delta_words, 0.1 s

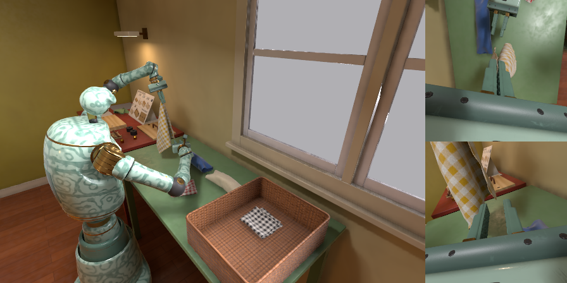R -233 648 1364, -37 4 93, 93 0 37, 25. L -314 389 1420, 31 93 -19, -89 22 -39, 2. Base. Camera 819, 0 43 90, 100 0 0

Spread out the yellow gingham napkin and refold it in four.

R left 1 away 3 L right 0 tipaway 0 close 2 B500500500
